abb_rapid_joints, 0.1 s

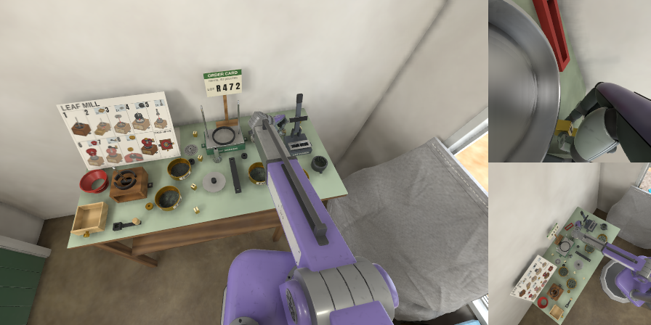R joints -14 74 196 123 60 -147, 770 26 23, -10 -66 -75, 99 -15 0, 0, tips 15 36 121, 16 63 122, 6 33 81, -8 30 74, -17 31 65. Torso joints 694. Base. Camera 27 177 842, 55 4 -83, 7 -100 0
MoveAbsJ [-14.5,73.6,195.6,123.1,60.0,-147.1], vmax, fine, tool0;
g_MoveTo 0.0;
Set_thumb [15.3,36.1,120.9];
Set_index [15.8,63.4,122.4];
Set_middle [6.2,33.4,81.3];
Set_ring [-8.5,29.9,73.8];
Set_little [-16.9,30.5,64.9];
Set_torso [694.4];
Set_base [0.0,0.0,0.0];

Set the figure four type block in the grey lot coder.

MoveAbsJ [-14.5,73.7,195.2,123.2,60.0,-147.1], vmax, fine, tool0;
Set_thumb [16.3,49.1,116.9];
Set_index [17.5,51.0,119.5];
Set_middle [7.2,32.4,77.3];
Set_ring [-8.5,29.0,69.8];
Set_little [-15.9,29.5,60.9];
Set_base [-0.1,0.0,0.0];
